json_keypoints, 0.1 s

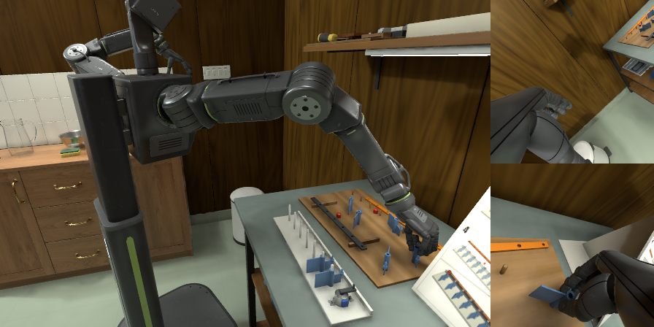R 446 -642 849, 1 1 -100, 24 -97 0, 6, tips 12 29 105, 21 47 106, 6 47 106, -8 34 55, -17 33 50. L 292 359 1231, 0 0 -100, -90 43 0, 81, tips 13 10 103, 18 -89 104, 3 -90 105, -11 -90 102, -24 -88 86. Camera -208 -868 1310, 52 77 -36, 82 -58 -4
{"right": {"points": [445.4, -642.3, 969.3, 442.8, -629.1, 849.3, 449.2, -654.2, 849.2], "thumb": [12.4, 28.5, 104.9], "index": [20.6, 46.5, 106.4], "middle": [5.6, 47.4, 105.9], "ring": [-8.2, 34.0, 55.2], "little": [-17.5, 32.9, 49.9]}, "left": {"points": [292.4, 359.7, 1350.9, 246.5, 380.7, 1230.9, 337.4, 337.6, 1230.8], "thumb": [12.7, 10.4, 103.3], "index": [17.7, -89.1, 104.2], "middle": [3.3, -89.6, 105.2], "ring": [-10.5, -90.1, 102.1], "little": [-23.7, -87.9, 85.7]}}

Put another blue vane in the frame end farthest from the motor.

{"right": {"points": [445.6, -642.3, 969.0, 443.7, -632.0, 849.0, 448.6, -651.3, 848.9], "thumb": [13.4, 31.5, 103.9], "index": [19.6, 44.5, 105.4], "middle": [5.6, 47.2, 104.5], "ring": [-8.2, 34.0, 54.2], "little": [-18.1, 32.7, 49.3]}, "left": {"points": [292.5, 359.7, 1350.8, 246.6, 380.5, 1230.9, 337.6, 337.6, 1230.8]}}
